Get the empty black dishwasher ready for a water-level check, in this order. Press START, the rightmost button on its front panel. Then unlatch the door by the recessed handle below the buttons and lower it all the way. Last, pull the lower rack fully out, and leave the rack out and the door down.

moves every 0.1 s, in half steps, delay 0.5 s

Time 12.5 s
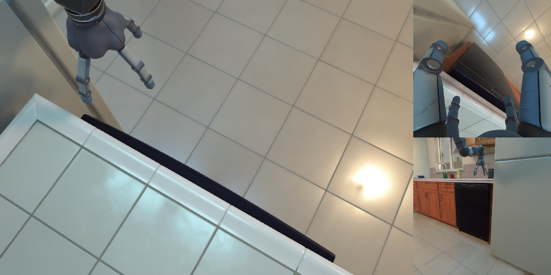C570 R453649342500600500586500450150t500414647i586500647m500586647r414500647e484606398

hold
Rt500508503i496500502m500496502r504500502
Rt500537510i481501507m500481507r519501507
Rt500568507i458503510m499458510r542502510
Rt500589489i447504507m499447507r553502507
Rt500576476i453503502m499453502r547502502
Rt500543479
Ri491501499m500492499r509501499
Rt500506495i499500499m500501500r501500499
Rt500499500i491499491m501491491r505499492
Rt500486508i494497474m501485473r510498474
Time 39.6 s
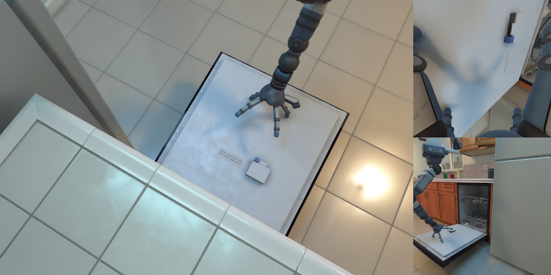C570 R552815384471583452410460486150t500387627i614500629m500614629r387500629e586704441

R498538499e501542503
R499530497r501500500e503536504
R499522497e501526503
R499514497r499500499e498516499
R499508497t500499500
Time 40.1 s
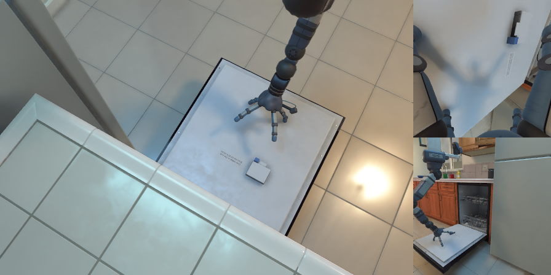C570 R552826384471582451409460486150t500387627i614500629m500614629r383499627e586715441

hold
hold
hold
R491484487t500503502i497500502m500497502r503499502
R483462471t500507505i493500504m500493504r508500505
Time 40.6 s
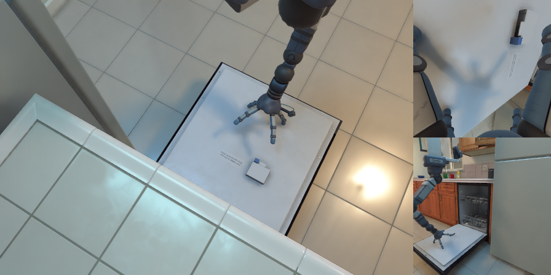C570 R552833384471583452409460486150t500387627i614500629m500614629r386500629e587723442

R474444454t500510508i490500506m500490506r511500507
R466438443t500511509i489500507m500489507r511500507
R458444428500500500500t500511509i489500508m500489508r511500508
R450456417t500511508i489500508m500489508r511500507
R445466408t500511507i489500507m500489507r511500507
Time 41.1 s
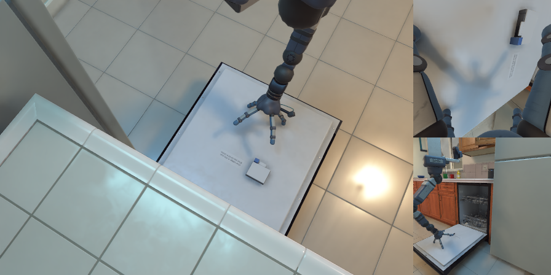C570 R551832383472583452409461486150t500387627i613500629m500613629r386500629e586722442

R444470405500500500500t500511507i488500507m500488507r511500507
R444472405503500499500t500509504i488500504m500488504r511500505
R444474405t500508502i488500503m500488503r512500503e451556442
R443474403t500507500i490500501m500490501r512500501
R440476405501500498500i491500500m500491500r510500500
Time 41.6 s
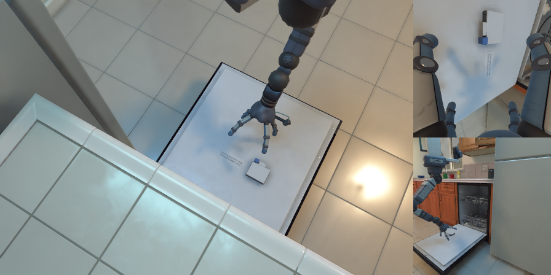C570 R541818366471582451409460486150t500403640i598500640m500598640r402500639e586724441

R443478404t500504500i490500500m500490500r509500500
R446480402503500499500t500505500i490500500m500490500r509500500
R443484403t500508500i489500500m500489500r510500500
R440486405503500499500t500509500i489500500m500489500r511500500
R443490403t500510500i496500500m500495500r505500500
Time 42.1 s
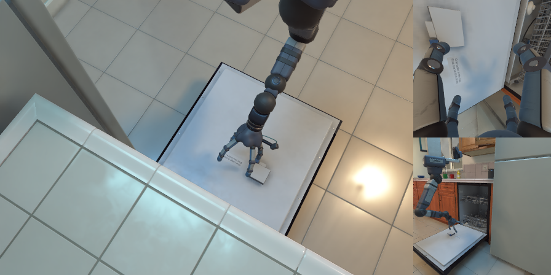C570 R527810341472583452409461485145t500418647i579500647m500579647r420500647e575738427

R443492403503500499500t500509500i496500500m500495500r505500500
R443494404503500499500t500509500i496500500r505500500
R443496403t500503500i491500500m500491500r510500500
R443498403501500498500t500517499i469500495m500469495r531500495
R443498403504500497500t500499500i501500500m500501500r499500500
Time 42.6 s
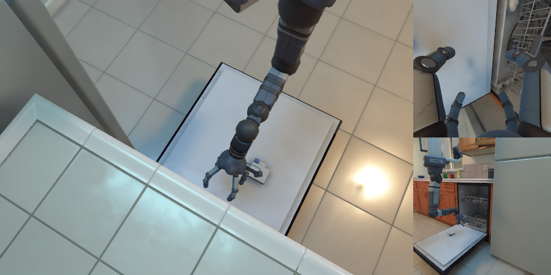C570 R511805315472584454409462485119t500429647i563500647m500563647r435500647e562748402

R443498407t500499500r491500501
R449502414t500503500i508500501m500508501r492500501
R466520443501500498500t500504500i502500500m500502500r498500500
R482536469t500499500i503500500m500503500r497500500
R494544490m500505500r495500500
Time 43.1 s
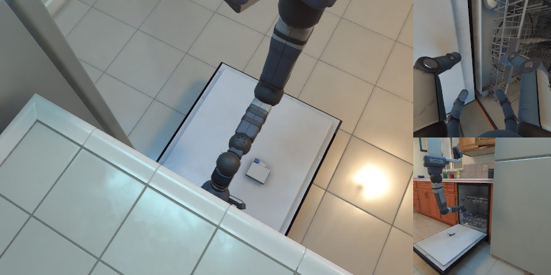C570 R496804289473585455408463484091t500442647i549500646m500549646r451500646e546747375

R500544500i504500500
R501540503
R499534502t500499500
R500520500
R500506500
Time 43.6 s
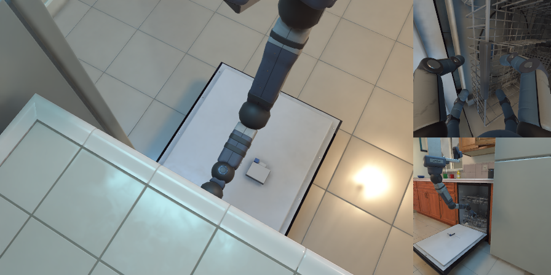C570 R485808270475587457408465483093t500446647i554500647m500554647r446500647e534738353

hold
hold
hold
R507502513
R516502526503500499500
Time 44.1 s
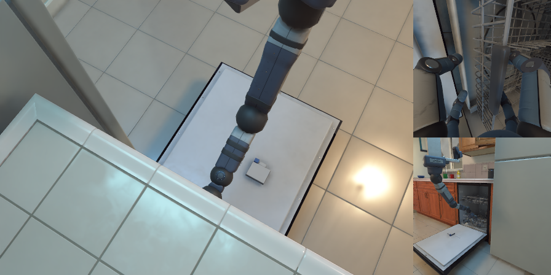C570 R485817270475587457408465483100t500442647i558500647m500558647r442500646e532736350

R524504541
R531506551504500497500
R544510573i496496500m496496500
R557512597504500497500i493495500m495493500
R569512617i491495500m495491500
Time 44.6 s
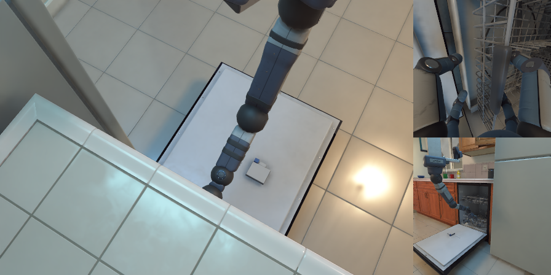C570 R486817272475587457408465483102t500442647i559501647m502559646r442500646e533738353

R574512626503500499500i489494500m494489500
R575510627503500499500i488494500m493488501
R574510626503500499500i487493500m492487501
R574510626504500497500i486492500m491486500
R575510627i486492500m490486500
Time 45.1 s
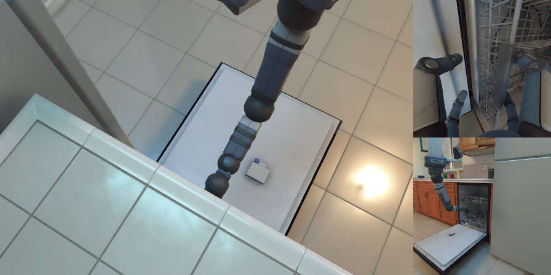C570 R492816282476588458407466483107t500442647i565506646m507565646r442500646e540744364

R575510627503500499500i485491500m490486500
R575510627504500497500i485490500m489486500
R575510627504500497500i486490500m488485500
R575510627504500497500i486489499m488485499
R576512630505500498500i486489499
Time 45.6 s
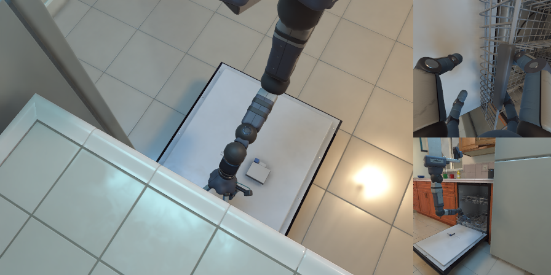C570 R507815308477589460407467482104t500442647i562505646m505562646r442500646e555749389

R578512630m489486499
R575512631506500496500
R575512631i488490500
R577512628i488490500
R575510627506500496500
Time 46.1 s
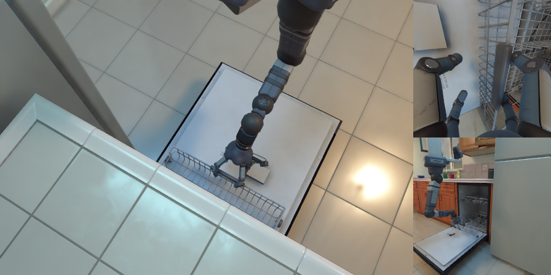C570 R522815333477589461407468481101t500442647i558501646m501559646r442500646e569744413

R573510619
R562510609
R555512592m491488500
R546510579
R539510566i490491500m492489500
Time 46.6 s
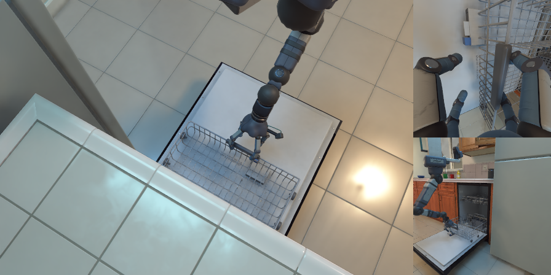C570 R537815359478590462407469481100t500442647i558500646m500557646r442500646e582731434

R533510559506500496500
R533510554
R531510554i489491499
hold
R523510538m492489499
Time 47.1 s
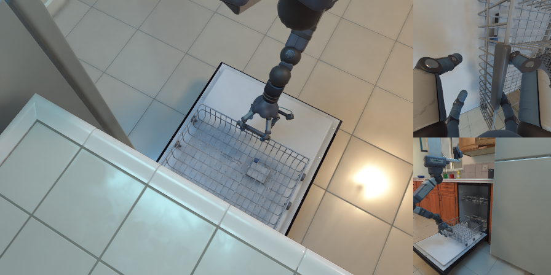C570 R547815376478590463407469481100t500442647i557500647m499557647r442500646e589718446

R522510536i489491499
hold
R519510534t500498499i491491499m492491499r498500500
R513508520504500497500t500495500i495491500m491495500r494500500
R504506504t500491500i500491500m491500500r491500500
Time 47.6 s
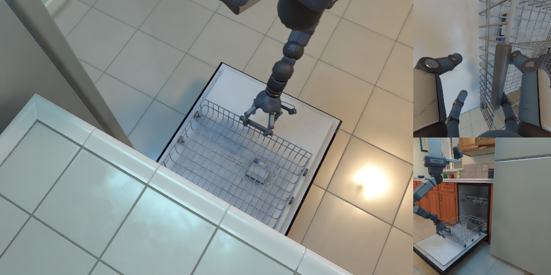C570 R549815380478590463407470480100t500442647i558500647m500558647r442500646e590714448

R496498491t500490500i506492501m492506501r489500500
R488484479500500500500t500489500i512494501m494512501r489500500
R487454478495500502500t500489500i517495500m496517500r489500500
R487426480491500504500t500488500i517506499m505517499r489500500
R488416483489500508500t500493501i514508499m508515499r489500500
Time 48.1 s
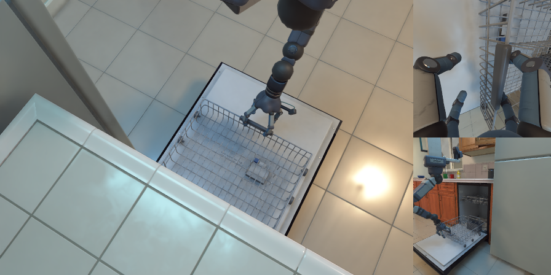C570 R549815380479591464407470480104t500438647i558499647m499558647r439500647e590715448

R486418475487500509500t500493500i510508499m507511499r491500500
R478424458479500512500t500495500
R466430447471500517500
R464434442468500520500
R466438438468500520500
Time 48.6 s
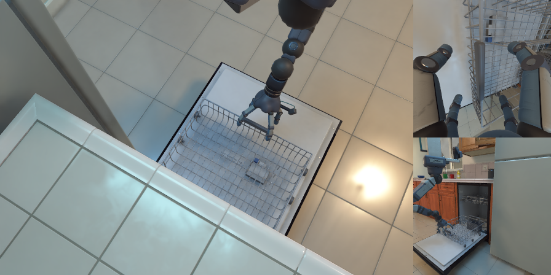C570 R546801375476589460407467482145t500419647i580497647m496580647r419500647e591712450

R467442441469500518500
R467446446470500516500
R474456458478500513500
R483470471484500510500
R492486485490500506500
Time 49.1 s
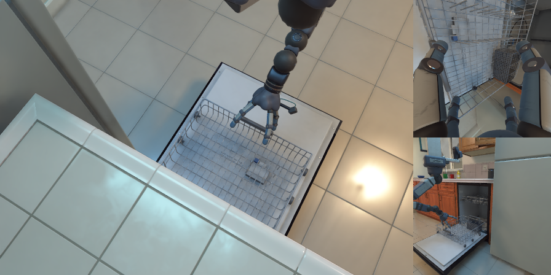C570 R539784362466575443412453490150t500414647i586500646m500586646r414500647e592709451

hold
R499500502
hold
hold
hold
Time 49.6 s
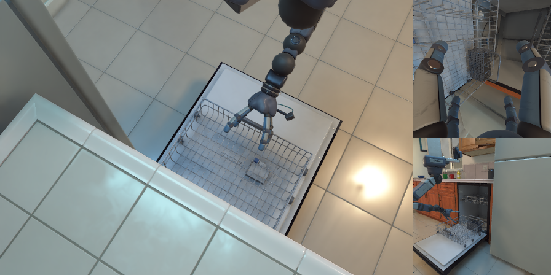C570 R532771350458557429419442501150t500414647i586500646m500586646r414500647e591713449

hold
hold
hold
hold
hold
hold
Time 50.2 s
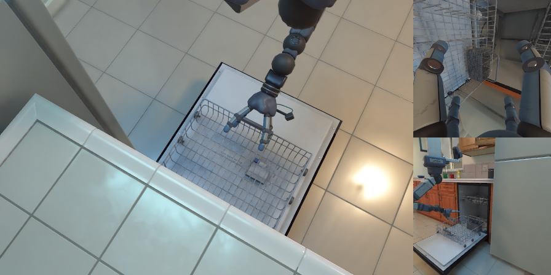C570 R532771350458556428419441502150t500414647i586500646m500586646r414500647e590713449

hold
hold
hold
hold
hold
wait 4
